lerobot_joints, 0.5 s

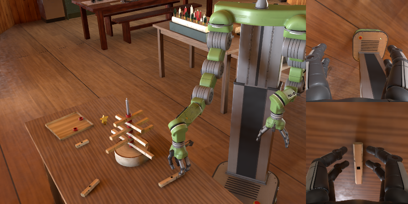R joints 2 32 11 49 143 113 78, 618 -216 46, 0 0 -100, 45 89 0, 39, tips 18 -28 147, 18 28 147, -18 28 146, -18 -27 146. L joints -8 -51 39 119 128 138 -134, 252 172 90, 0 0 -100, 0 -100 0, 126, tips 18 74 147, 18 -74 147, -18 -74 147, -18 74 147. Torso joints 736. Base. Camera 1758 305 1131, -76 -43 -48, -47 88 -6
{"right_j1.pos": 2.1, "right_j2.pos": 32.2, "right_j3.pos": 11.3, "right_j4.pos": 48.7, "right_j5.pos": 143.1, "right_j6.pos": 113.0, "right_j7.pos": 77.6, "right_grip.pos": 31, "right_thumb_x.pos": 18.3, "right_thumb_y.pos": -27.7, "right_thumb_z.pos": 146.9, "right_index_x.pos": 18.4, "right_index_y.pos": 27.6, "right_index_z.pos": 146.7, "right_middle_x.pos": -18.4, "right_middle_y.pos": 27.6, "right_middle_z.pos": 146.4, "right_ring_x.pos": -18.4, "right_ring_y.pos": -27.0, "right_ring_z.pos": 146.3, "left_j1.pos": -8.3, "left_j2.pos": -50.9, "left_j3.pos": 39.1, "left_j4.pos": 119.4, "left_j5.pos": 127.9, "left_j6.pos": 137.5, "left_j7.pos": -133.8, "left_grip.pos": 100, "left_thumb_x.pos": 18.4, "left_thumb_y.pos": 74.0, "left_thumb_z.pos": 146.6, "left_index_x.pos": 18.4, "left_index_y.pos": -74.1, "left_index_z.pos": 146.5, "left_middle_x.pos": -18.4, "left_middle_y.pos": -74.1, "left_middle_z.pos": 146.5, "left_ring_x.pos": -18.4, "left_ring_y.pos": 74.1, "left_ring_z.pos": 146.5, "t1.pos": 735.8, "forward.pos": 0.0, "left.pos": 0.0, "turn_left.pos": 0.0}

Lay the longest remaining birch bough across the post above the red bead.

{"right_j1.pos": 1.9, "right_j2.pos": 36.1, "right_j3.pos": 5.9, "right_j4.pos": 43.9, "right_j5.pos": 147.7, "right_j6.pos": 103.7, "right_j7.pos": 82.2, "right_grip.pos": 31, "right_thumb_x.pos": 18.2, "right_thumb_y.pos": -28.0, "right_thumb_z.pos": 146.9, "right_index_x.pos": 18.4, "right_index_y.pos": 27.5, "right_index_z.pos": 146.8, "right_middle_x.pos": -18.4, "right_middle_y.pos": 26.8, "right_middle_z.pos": 146.3, "right_ring_x.pos": -18.4, "right_ring_y.pos": -27.1, "right_ring_z.pos": 146.3, "left_j1.pos": -8.4, "left_j2.pos": -50.9, "left_j3.pos": 39.0, "left_j4.pos": 119.5, "left_j5.pos": 127.9, "left_j6.pos": 137.5, "left_j7.pos": -133.8, "left_grip.pos": 100, "left_thumb_x.pos": 18.4, "left_thumb_y.pos": 74.0, "left_thumb_z.pos": 146.6, "left_index_x.pos": 18.4, "left_index_y.pos": -74.1, "left_index_z.pos": 146.5, "left_middle_x.pos": -18.4, "left_middle_y.pos": -74.1, "left_middle_z.pos": 146.5, "left_ring_x.pos": -18.4, "left_ring_y.pos": 74.1, "left_ring_z.pos": 146.5, "t1.pos": 735.8, "forward.pos": 0.1, "left.pos": -0.1, "turn_left.pos": 0.0}
